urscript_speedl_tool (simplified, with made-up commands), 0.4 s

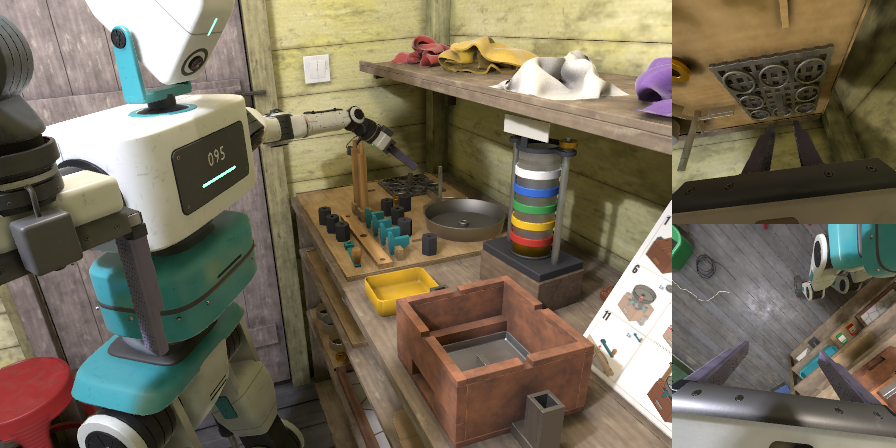R -232 266 317, 0 100 0, 61 0 79, 128. L 214 472 1550, 72 67 19, -25 -1 97, 33. Base. Camera 1403, -3 40 92, 100 7 0

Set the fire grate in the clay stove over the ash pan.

right: speedl(in_tool([0.000, 0.000, 0.000, 0.00, 0.00, 0.00]), a=5)
right: rq_move(0)
left: speedl(in_tool([0.014, -0.002, 0.015, 0.00, 0.00, 0.00]), a=5)
left: rq_move(188)
set_base([0.000, 0.000, 0.000])
